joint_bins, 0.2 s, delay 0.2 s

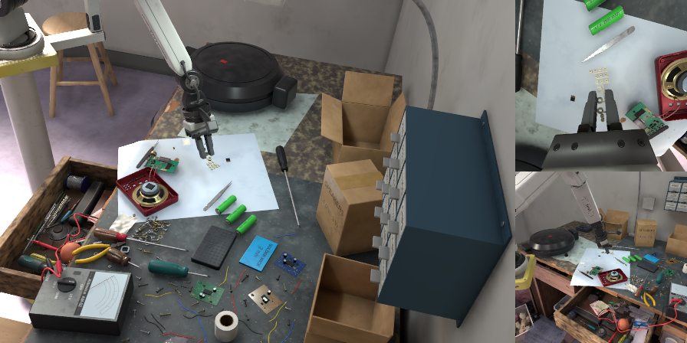R joints -40 54 97 -42 15 -101, 529 314 82, 34 7 -94, 3 -100 -6, 12. Camera 1425 -192 926, -60 45 -66, 54 84 8

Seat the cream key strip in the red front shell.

130 129 127 132 149 167 30
